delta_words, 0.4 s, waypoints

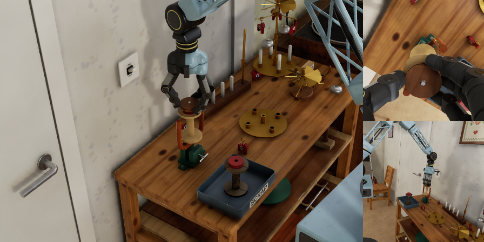R -20 1000 1450, 0 100 0, 100 0 -5, 49, tips 0 -37 176, 30 11 177, 0 35 178, -30 21 181. Camera 1223, -3 59 80, 100 4 0

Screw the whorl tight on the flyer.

R left 1 up 1 near 2 cw 12 close 15t500529491i500496498m500484496r500473489
